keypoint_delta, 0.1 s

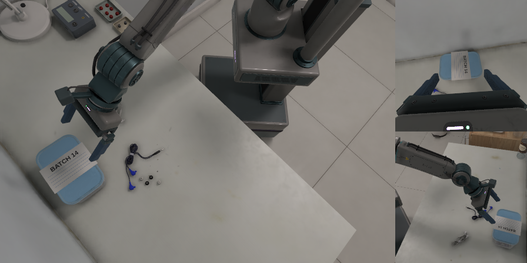R -220 612 190, -51 74 -43, -64 0 76, 110. Camera 799, 9 94 33, 100 -9 0

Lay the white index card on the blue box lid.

done
